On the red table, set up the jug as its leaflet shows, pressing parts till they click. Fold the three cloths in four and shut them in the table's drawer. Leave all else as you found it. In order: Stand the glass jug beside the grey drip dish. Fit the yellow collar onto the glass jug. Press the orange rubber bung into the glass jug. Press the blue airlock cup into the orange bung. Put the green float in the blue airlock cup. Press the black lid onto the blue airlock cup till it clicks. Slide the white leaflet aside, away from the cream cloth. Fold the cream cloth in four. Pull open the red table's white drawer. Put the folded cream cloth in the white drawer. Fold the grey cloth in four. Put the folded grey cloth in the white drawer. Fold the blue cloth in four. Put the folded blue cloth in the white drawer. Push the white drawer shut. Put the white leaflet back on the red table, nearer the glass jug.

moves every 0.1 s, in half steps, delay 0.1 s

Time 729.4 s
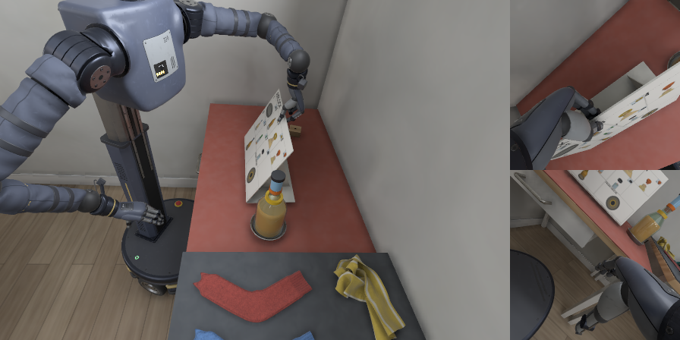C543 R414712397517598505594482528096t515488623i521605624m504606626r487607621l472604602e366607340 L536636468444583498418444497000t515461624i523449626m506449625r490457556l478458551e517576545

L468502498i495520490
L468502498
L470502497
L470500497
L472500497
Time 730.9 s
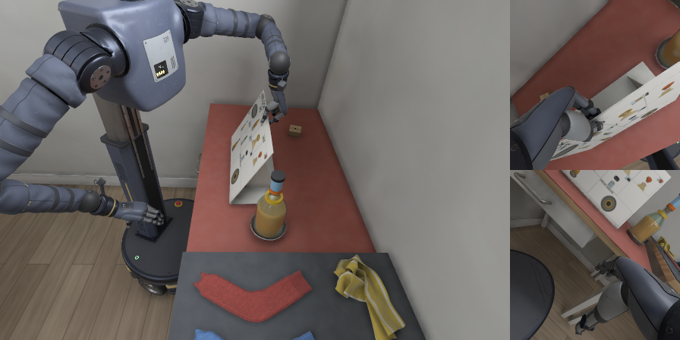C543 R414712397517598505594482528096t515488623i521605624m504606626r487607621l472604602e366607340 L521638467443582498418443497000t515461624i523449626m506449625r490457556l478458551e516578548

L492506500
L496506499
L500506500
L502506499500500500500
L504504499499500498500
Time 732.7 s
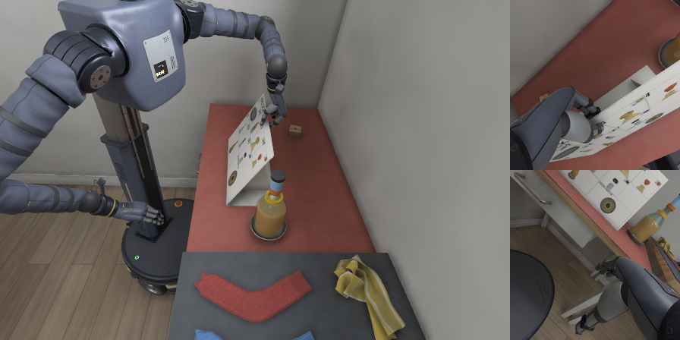C543 R414712397517598505594482528096t515488623i521605624m504606626r487607621l472604602e366607340 L521642467446584497416446496004t515464625i524446626m506446625r490457556l478458551e515580547

Lt500521500i499481500m500478500r500501505l500501504
Lt500525500i500476500m500475500r500501503l500501503
Lt500526500i500474500m501474500r500499504l500499504
Lt500526498i501473499m501474499l501501504
Lt500518498i500481498m500481499r500499503l501501504
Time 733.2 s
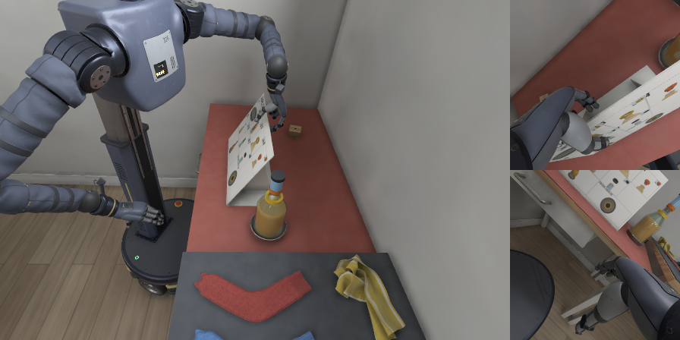C543 R414712397517598505594482528096t515488623i521605624m504606626r487607621l472604602e366607340 L521642467446584497416446496066t515494625i523414626m506413626r490459561l478460556e515580547

Li500490498r500500502
Lm500496500
Lr500501501
Lr500501501
hold
hold
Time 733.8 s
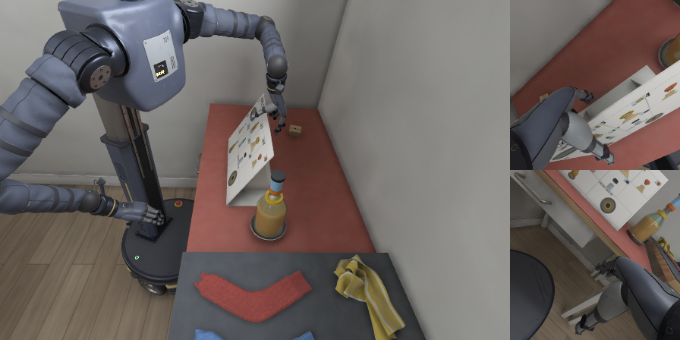C543 R414712397517598505594482528096t515488623i521605624m504606626r487607621l472604602e366607340 L521642467446584497416446496096t515512623i524394624m506394625r490460566l479461560e515580547

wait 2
L502496501
L506488500
L511482501
L513480501
L513478501e503486497
L513474501e504480499
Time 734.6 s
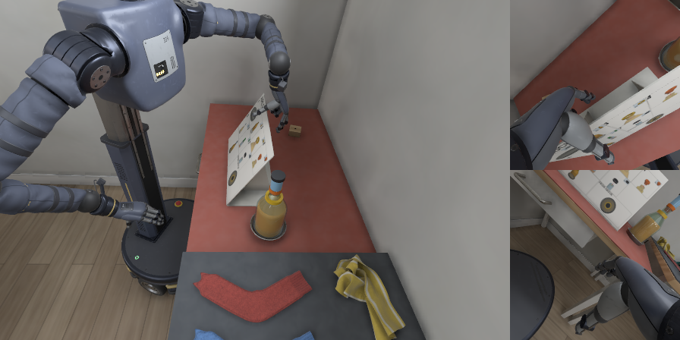C543 R414712397517598505594482528096t515488623i521605624m504606626r487607621l472604602e366607340 L523638467446584497416446496096t515512623i524394624m506394625r490460566l479461560e516579548

L513472503
L511470503499502498500
L509468504500504494500
L507464504500504492500
L503464505499506490500
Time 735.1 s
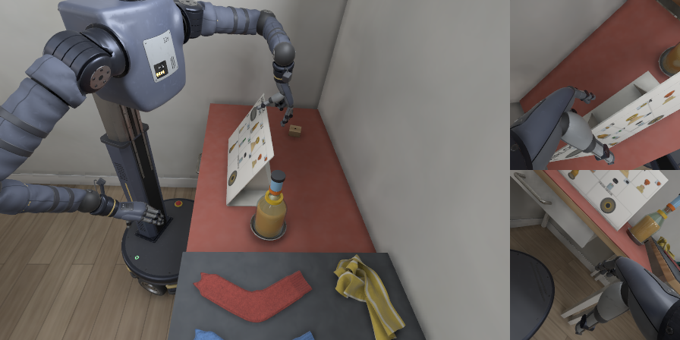C543 R414712397517598505594482528096t515488623i521605624m504606626r487607621l472604602e366607340 L526631467448585498415448497096t515512623i524394624m506394625r490460566l479461560e516574548

L498466507501508487500
L494468508501508487500
L492468510501508487500
L489470511499508488500
L487474512499506488500
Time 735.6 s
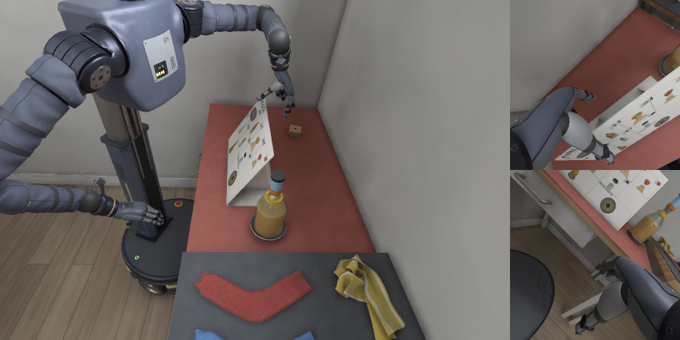C543 R414712397517598505594482528096t515488623i521605624m504606626r487607621l472604602e366607340 L526622470458591501409458503096t515512623i524394624m506394625r490460566l479461560e515570551

L485478514499506490500
L483480515500506492500
L485484512500506492500
L486486510500504492500
L489488507
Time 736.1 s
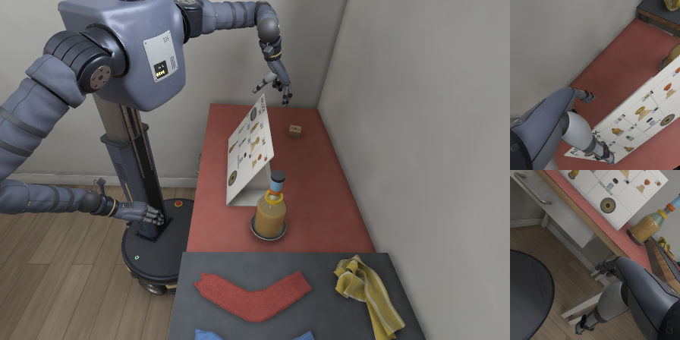C543 R414712397517598505594482528096t515488623i521605624m504606626r487607621l472604602e366607340 L523616473467594503406467508096t515512623i524394624m506394625r490460566l479461560e512568555

L495494503501502498500
hold
hold
hold
B497500500
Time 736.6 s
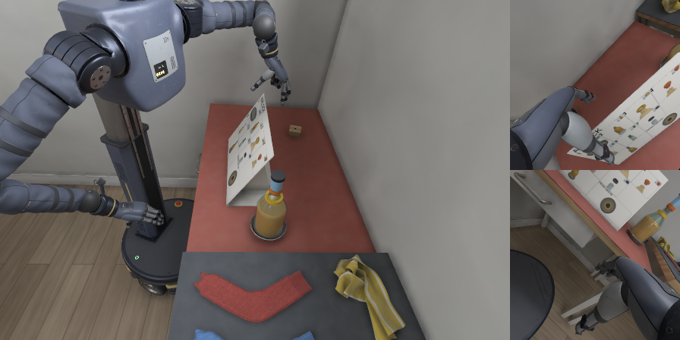C543 R414712397517598505594482528096t515488623i521605624m504606626r487607621l472604602e366607340 L521614474470595504405470510096t515512623i524394624m506394625r490460566l479461560e511567556

B487500500
B472500500
B459500502
B449500503
B443500503
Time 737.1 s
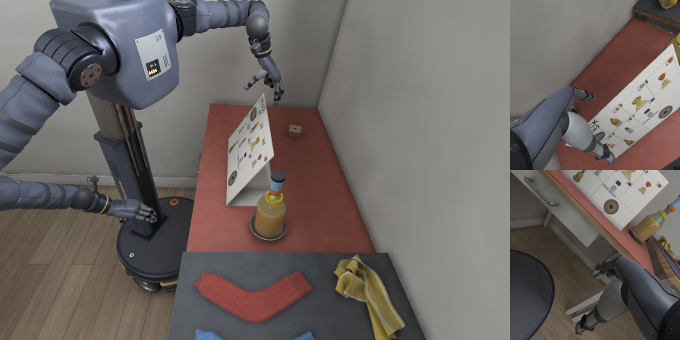C543 R404712401517598505594483528096t515488623i521605624m504606626r487607621l472604602e356607344 L512615477469595504405469510096t515512623i524394624m506394625r490460566l479461560e502568559

B440500502
B442500501
B448500500
B458500500
B470500500
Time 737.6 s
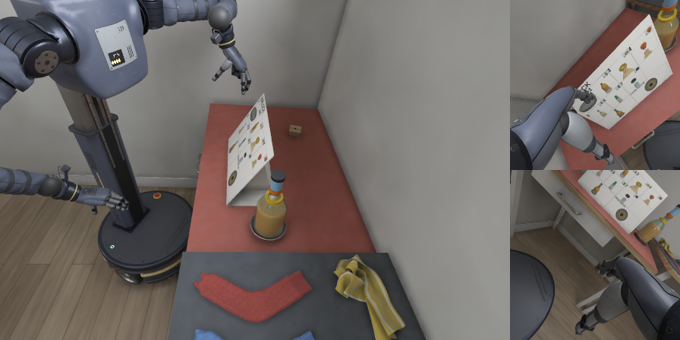C543 R375712412517598505594482528096t515488623i521605624m504606626r487607621l472604602e327607355 L482614489470595504405470510096t515512623i524394624m506394625r490460566l479461560e473568570

B484500500
hold
hold
hold
hold
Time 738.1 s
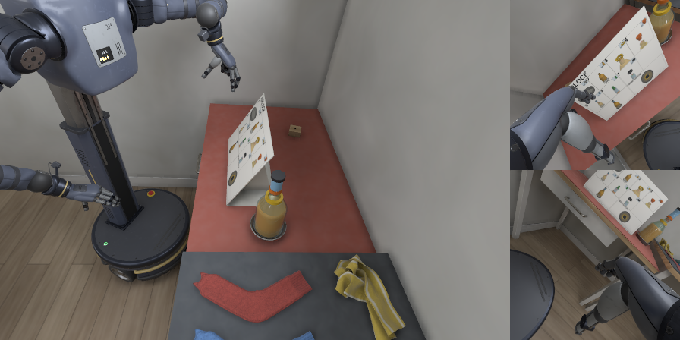C543 R368712415517598505594482528096t515488623i521605624m504606626r487607621l472604602e320607358 L475615492470595504405470509096t515512623i524394624m506394625r490460566l479461560e464568574

hold
hold
hold
hold
hold
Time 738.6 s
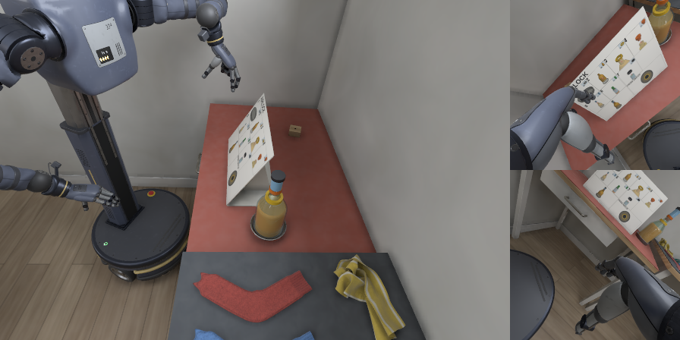C543 R367712415517598505594482528096t515488623i521605624m504606626r487607621l472604602e320607358 L475614492470595504405470510096t515512623i524394624m506394625r490460566l479461560e465568573

hold
E505508
E516524
E524536
E523534
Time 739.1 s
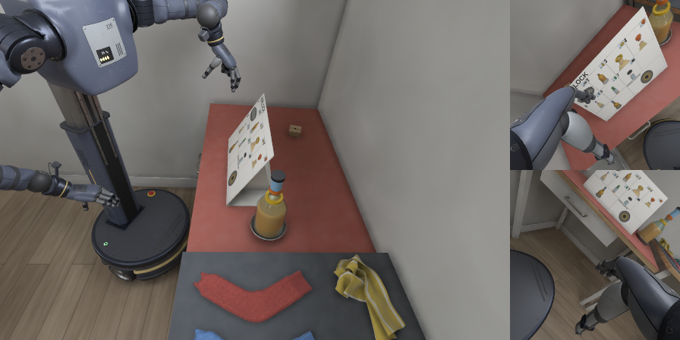C543 R367712415517598505594482528096t515488623i521605624m504606626r487607621l472604602e320607358 L475614491470595504405470510096t515512623i524394624m506394625r490460566l479461560e465568573

hold
hold
hold
hold
hold
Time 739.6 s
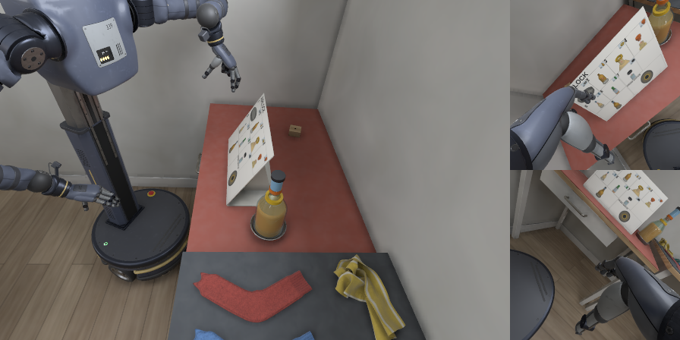C543 R367712415517598505594482528096t515488623i521605624m504606626r487607621l472604602e320607358 L475614492470595504405470510096t515512623i524394624m506394625r490460566l479461560e465568573

hold
hold
hold
hold
hold
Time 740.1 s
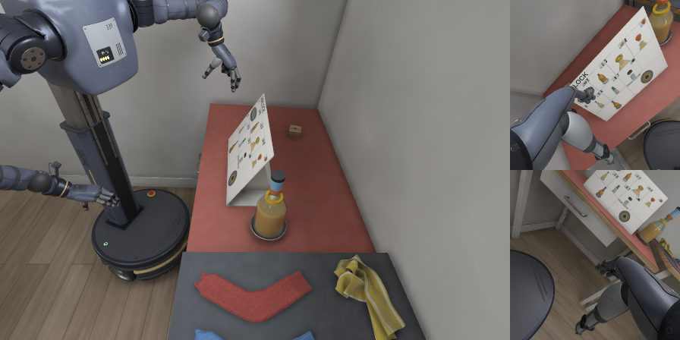C543 R367712415517598505594482528096t515488623i521605624m504606626r487607621l472604602e320607358 L475614492470595504405470510096t515512623i524394624m506394625r490460566l479461560e465568573

hold
hold
hold
hold
hold
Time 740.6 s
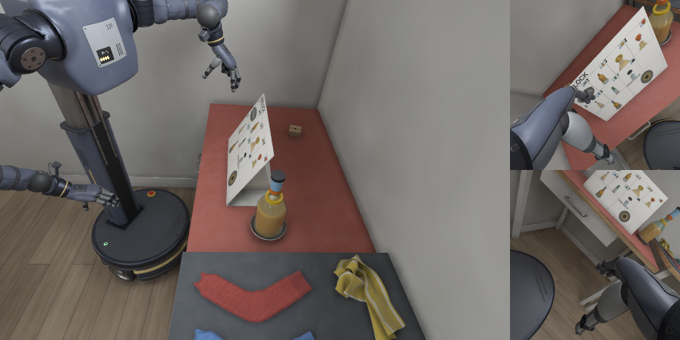C543 R367712415517598505594482528096t515488623i521605624m504606626r487607621l472604602e320607358 L475614492470595504405470510096t515512623i524394624m506394625r490460566l479461560e465568573

done
